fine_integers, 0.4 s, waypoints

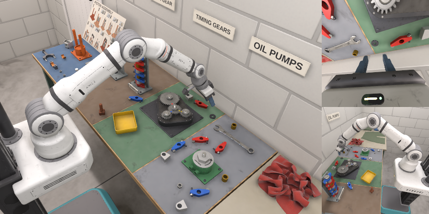R 804 -114 110, 39 -20 -90, 21 97 -12, 44. Base. Camera 0 -792 1009, 43 59 -68, 81 -58 1
80416,-11399,11024,2573,26978,-2270,4351,0,0,0

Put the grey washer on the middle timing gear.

82819,-13423,4547,7847,25524,-2026,4351,1,0,1
